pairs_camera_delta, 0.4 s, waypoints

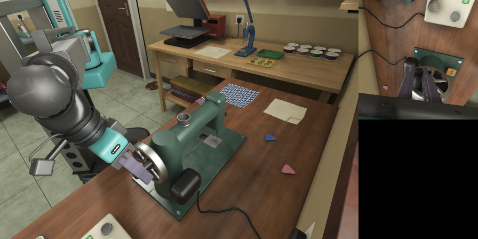R -85 132 435, 42 64 64, -72 -20 67, 18. Camera 564, -7 -78 -62

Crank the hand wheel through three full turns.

position x=-36 y=-26 z=+20 rotation rx=+0.3 ry=-0.2 rz=+0.0 grip=-4
